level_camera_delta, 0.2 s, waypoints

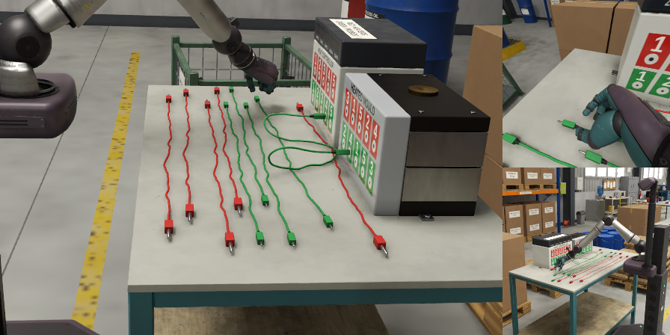R 48 526 2014, -8 82 57, 99 0 14, 12, tips 15 28 124, 15 66 126, 6 44 74, -10 40 66, -21 39 59. Base. Camera 574, 2 36 93, 100 -5 0

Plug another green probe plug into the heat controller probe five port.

R499511516500500500499t499500500i500500500m500500500r500500499l500500500
